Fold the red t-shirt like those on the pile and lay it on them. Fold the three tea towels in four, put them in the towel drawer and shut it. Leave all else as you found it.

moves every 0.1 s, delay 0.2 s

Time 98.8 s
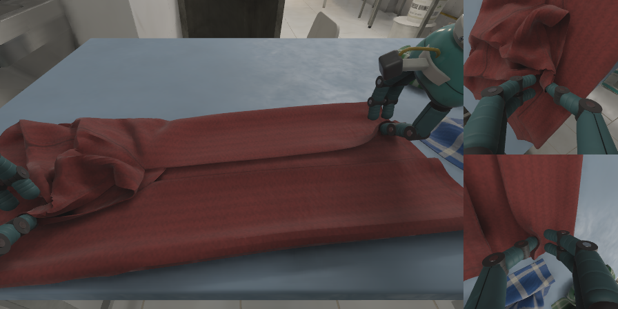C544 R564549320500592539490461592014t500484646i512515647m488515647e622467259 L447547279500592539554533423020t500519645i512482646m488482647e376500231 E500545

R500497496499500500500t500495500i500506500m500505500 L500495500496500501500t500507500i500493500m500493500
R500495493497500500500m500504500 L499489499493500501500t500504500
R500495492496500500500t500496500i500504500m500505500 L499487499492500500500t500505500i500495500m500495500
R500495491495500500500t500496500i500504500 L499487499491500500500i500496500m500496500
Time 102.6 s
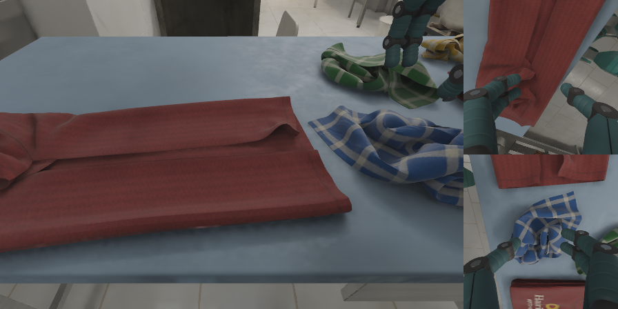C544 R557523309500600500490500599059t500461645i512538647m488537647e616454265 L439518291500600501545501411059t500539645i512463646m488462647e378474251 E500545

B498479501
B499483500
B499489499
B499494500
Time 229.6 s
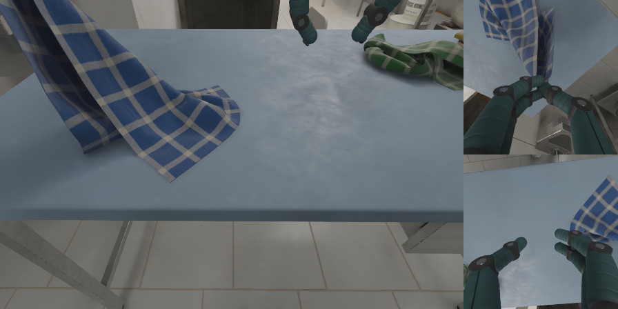C544 R533515317499600508400498507042t500470645i512529646m488529647e597467277 L435488332501597526415515450000t500506645i512497646m488499646e387447261 E500545

R521493496508511502500t500498500i500502500m500502500 L516474503506488495500
R521492495508511502500m500501500 L517473503506488496500
R522493495508512502500t500498500i500502500m500502500 L517473503507488496500
R521493496508512503500m500501500 L517474503507488495500
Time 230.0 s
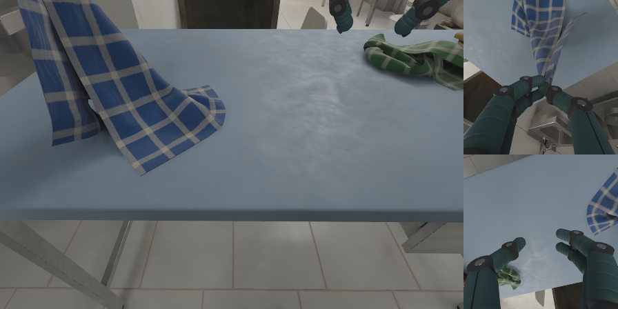C544 R544512315498597522404492525046t500468645i512531646m488531647e611466268 L444475334502593536428527435000t500506645i512497646m488499646e391442264 E500545

R521493496508511503500t500498500i500502500m500502500 L517474503506488495500
R521493495508511502500 L517474503506488496500e512486505
R520494496508511502500 L517475502506488495500
R515496498506509502500 L518477502506490492500
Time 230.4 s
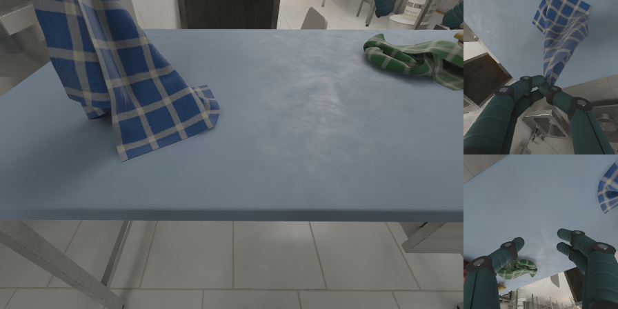C544 R552509313499594534409485539049t500466645i512532646m488532647e619465262 L451465335502590544442537428000t500506645i512498646m488499645e394439266 E500545

R510499499503507503500 L519481502505492489500
R507500500502505503500 L519482502505492487500
R507501500502505503500 L520482501505492487500
R508500499502506503500 L521481501505493487500
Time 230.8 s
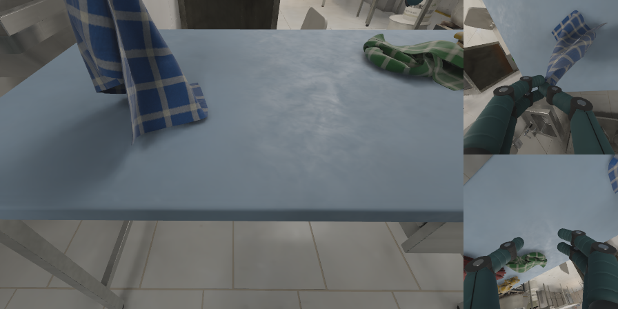C544 R558507313500591541415478549050t500466645i512533646m488533647e624464256 L459455336506585552459549424000t500506645i512498646m488500645e398435267 E500545

R508500499502506503500 L520482501505493487500
R507500500502506502500 L520482501505492486500
R507500500502506502500 L520482501505492486500
R508500500502506503500 L520482501505493487500
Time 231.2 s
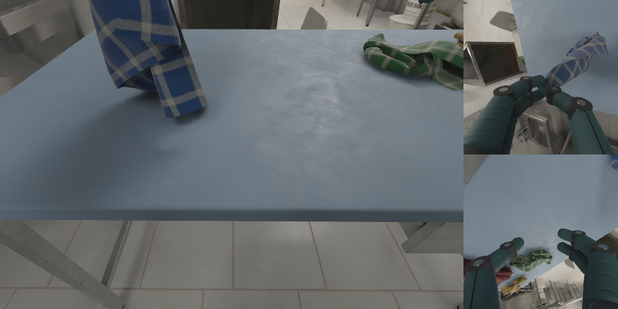C544 R561508313499590544421473555050t500466645i512533646m488533647e627464252 L468447337516579559479561424000t500505644i512498646m488500645e400434268 E500545

R508500500502506503500 L520482501505493487500
R507500500502505503500 L520482501505492487500e507494502
R507500499502505503500 L519483501505493488500
L512489501503496492500
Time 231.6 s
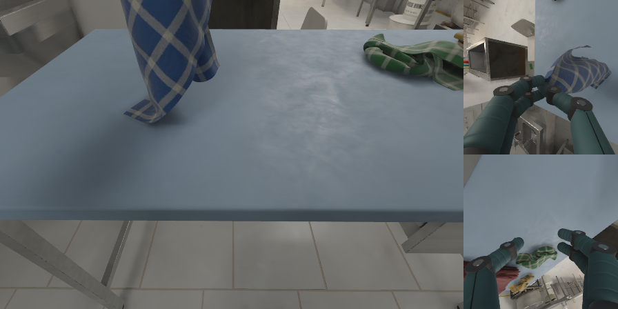C544 R565507313500588547428468561050t500466645i512533646m488533647e629463249 L477439337525570567501569428000t500505644i512498646m488500645e403433270 E500545

R501501500501501500500
hold
hold
hold
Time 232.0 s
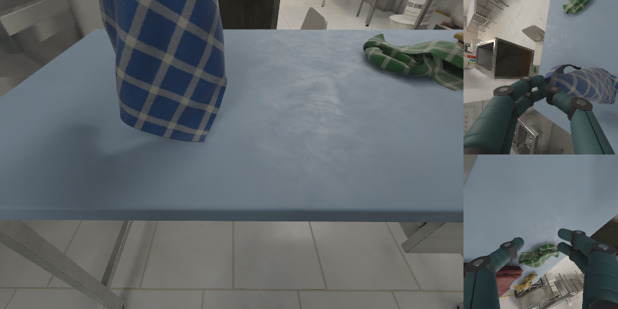C544 R566508313500587549431465563050t500466645i512533646m488533647e631463247 L481435338527565571511571430000t500505644i512498646m488501645e405432270 E500545

hold
L500501500
L500502501
R500501500
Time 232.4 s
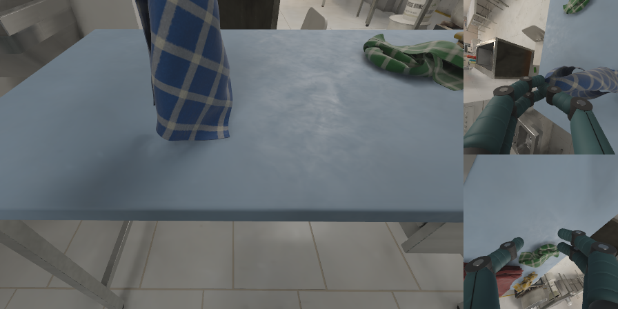C544 R566508312500587549431465563050t500466645i512533646m488533647e631463247 L481435338527565571511571430000t500505644i512498646m488501645e405432270 E500545

hold
hold
hold
hold
